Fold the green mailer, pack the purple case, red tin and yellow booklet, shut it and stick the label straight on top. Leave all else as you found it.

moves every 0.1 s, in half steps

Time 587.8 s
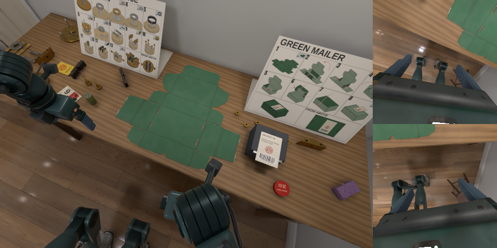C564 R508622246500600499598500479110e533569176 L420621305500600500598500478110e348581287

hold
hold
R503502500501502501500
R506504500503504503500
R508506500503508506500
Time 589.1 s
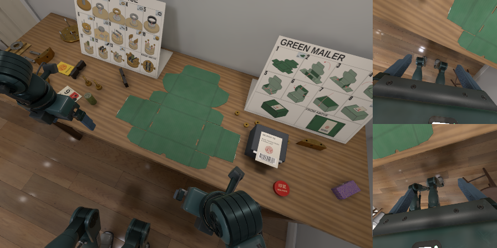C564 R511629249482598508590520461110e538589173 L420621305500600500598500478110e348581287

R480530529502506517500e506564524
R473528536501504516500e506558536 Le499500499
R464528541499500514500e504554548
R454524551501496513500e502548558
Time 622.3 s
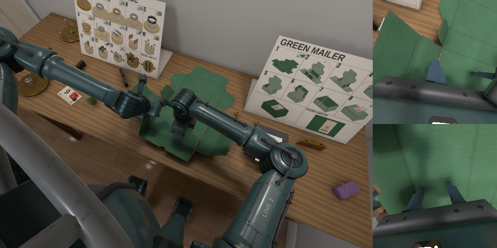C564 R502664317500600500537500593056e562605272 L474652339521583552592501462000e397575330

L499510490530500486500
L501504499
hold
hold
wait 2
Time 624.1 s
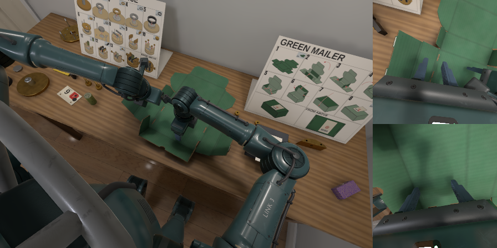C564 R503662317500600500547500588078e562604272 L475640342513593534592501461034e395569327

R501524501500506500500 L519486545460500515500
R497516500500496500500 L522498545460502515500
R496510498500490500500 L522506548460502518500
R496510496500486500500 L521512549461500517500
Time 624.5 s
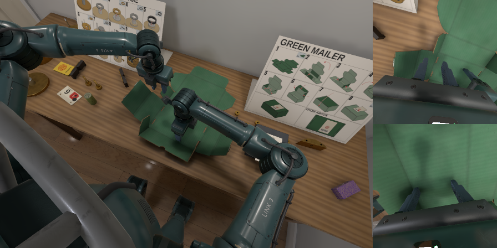C564 R503664318500600500546500589077e562606272 L479639351502600507592501460034e406573330

R495510494500486500500 L524514546463500516500
R497514494500492500500 L520514539468500513500
R499520496 L516512535473500512500
R499524496 L513512532477500510500
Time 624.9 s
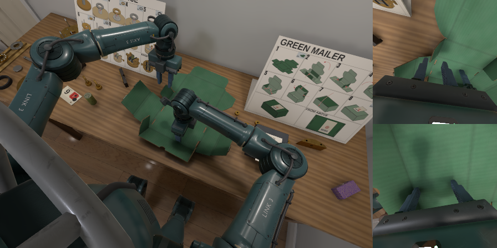C564 R502664317500600500541500591077e562606272 L484642359492598481592500460034e425582330

R499526496 L511510520486500508500
hold
hold
hold
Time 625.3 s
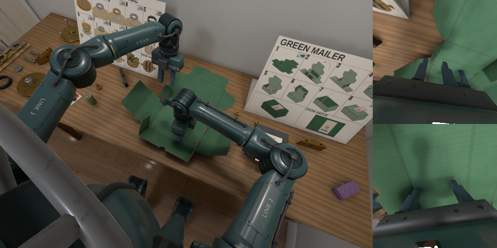C564 R502664317500600500541500591077e562606272 L485643361489596475591500460034e433586328

L501512516507510496500
L503526524513518493494
L502540511509512495500
L503548497503504497486
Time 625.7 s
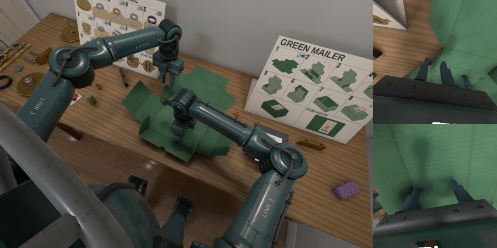C564 R502664317500600500541500591077e562606272 L485649364490598481588500452024e431588329

L515542486
L525528483500498500481
L520514487
L512504495
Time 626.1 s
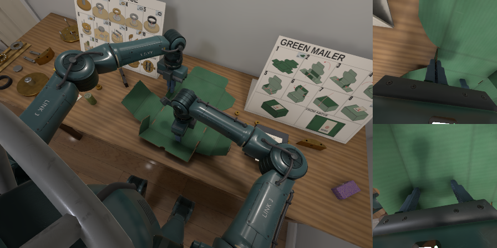C564 R502664317500600500541500591077e562606272 L489654360490598482588500452002e433591329

L503502500500500500500
L501500499
L496492490
L491482478e473470506
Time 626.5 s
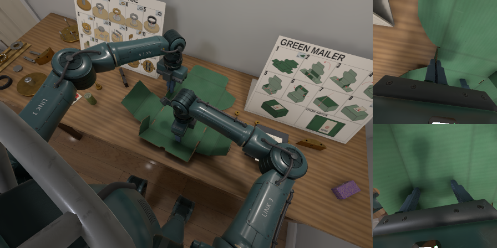C564 R502664317500600500540500592077e562606272 L488653360491598484588500452002e432590329

L486476467e466470507
L484476463e463476507
L486482461
L487486460497502500500
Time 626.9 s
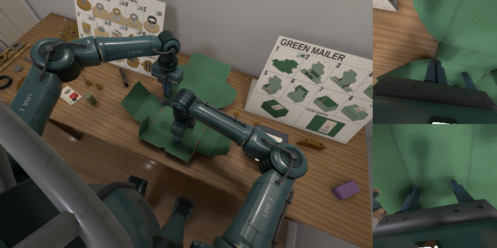C564 R502664317500600500539500592077e562606272 L485650353491598485589501454003e423584331

L489492464513504491500
L489496467533504480500
L487502466542502475500
L489506467543502473500
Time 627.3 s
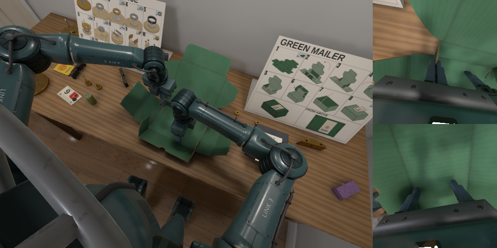C564 R502664317500600500539500592077e562606272 L482649348506599514589501454002e409577331

L489512467546504473500
L490518468546504473500
L491522470545504475500
L493526471545504475500
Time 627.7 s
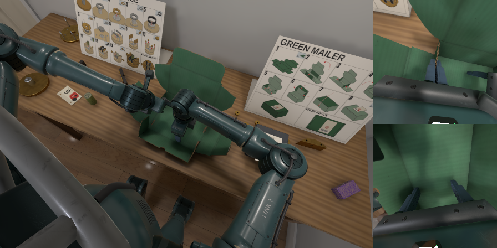C564 R502664317500600500539500592077e562606272 L479651343525582551589501454002e399573330

L497522479528506483500
L502514487506506495500
L505510493497504500500
hold
hold
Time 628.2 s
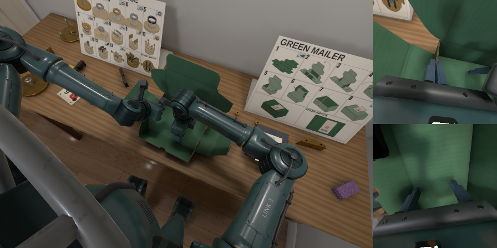C564 R502664317500600500539500592077e562606272 L478652341530575559589501454002e399576330

L499514490500504497500
R501520499500502500503 L495518486504502496500
R503492497500504500500 L496516487
R504460496500506500500
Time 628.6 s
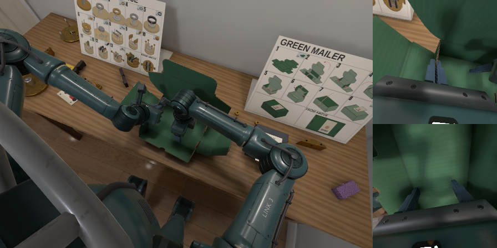C564 R502663317500600499540500592080e562605271 L477654340532572562589501454002e399579331

R503430497500508500500
R503422497500506500500e506454500 L499508496497502500500
R503422500500506500500 Le500498500
R507428493500506500525
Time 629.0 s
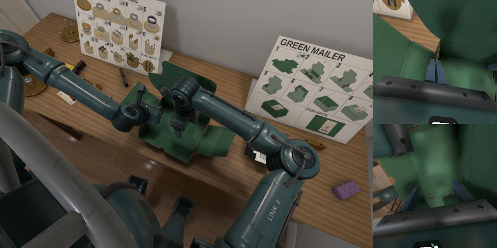C564 R503647316500600500544500590080e563596271 L477654340532572561588500453002e398578331

R531446474
R559472451
R571498445
R567520446
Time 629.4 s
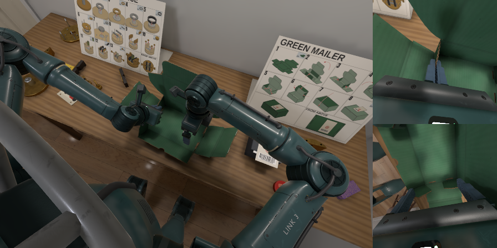C564 R514640307500600500546500589105e573593262 L477654340532572561588500453002e399578331

R541520468497500500500
R513508491
R500502500
hold
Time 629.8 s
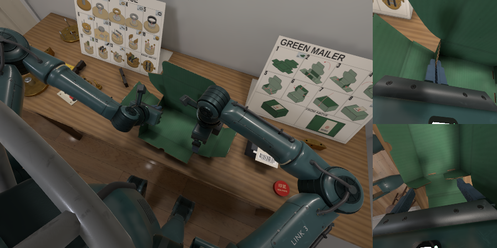C564 R519642303500600499545501589105e577595256 L477654339532572561588500453002e399578331

hold
hold
hold
R501502501
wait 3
R496518493497500503505
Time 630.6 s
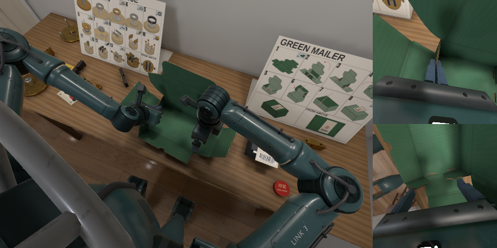C564 R519642303500600499546501589105e577595256 L477654339532572561588500453002e399578331

R492532488493502504491
R497524497491502505500
R504508510491500505474
R509510516493500504500
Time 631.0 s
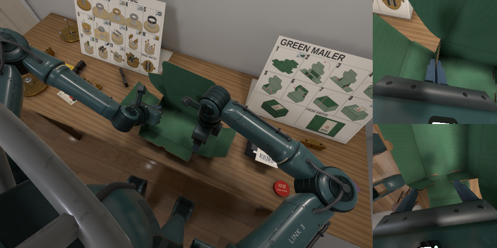C564 R518646303495600492546510588085e577598257 L477654339532572561588500453002e399578331

R509512516496502501477
R509516516
R509518516501500499480
R508520514503500497500
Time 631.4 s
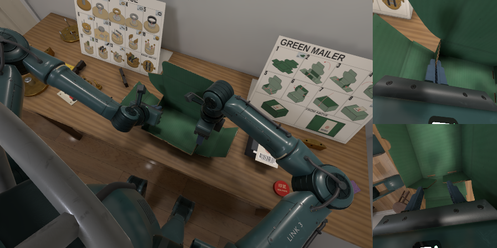C564 R520646306494599490546512588054e576598258 L477654339532572561588500453002e399578331

R508522514506500495482
R507524513513500491500
R508524514520500489500 L500506500497500500522
R507524510514500492500
